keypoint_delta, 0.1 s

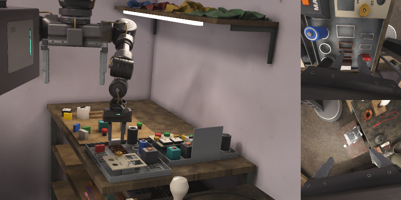R -157 180 850, 0 100 0, 99 0 17, 110. L -103 549 1487, -1 100 0, -97 -1 -22, 40. Camera 628, 2 25 97, 100 -7 0

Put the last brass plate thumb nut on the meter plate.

R500500500499500500499500499 L497494537504500489496500511
